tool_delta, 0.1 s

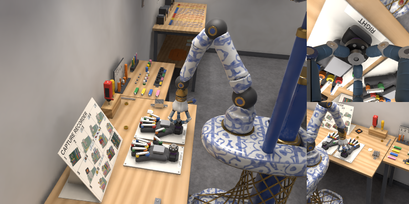R 166 931 1263, 0 100 0, -3 0 -100, 32, tips 0 -24 132, 21 12 133, -21 12 132. Base. Camera 1013, 1 54 84, 100 -3 0

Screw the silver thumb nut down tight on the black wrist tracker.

R500501500500500445501t500500500i500500500m500500500 B500500500
